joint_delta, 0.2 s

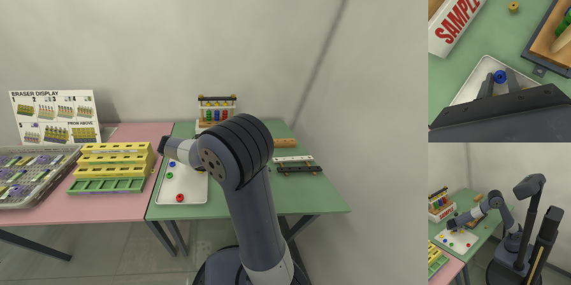R joints -41 33 85 -45 66 106, 510 196 27, 46 -46 -76, -70 -71 0, 29. Torso joints 304. Base. Camera 26 152 539, 76 -3 -65, -3 -100 0

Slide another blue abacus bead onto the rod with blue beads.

R508463500510506453496 B500500500
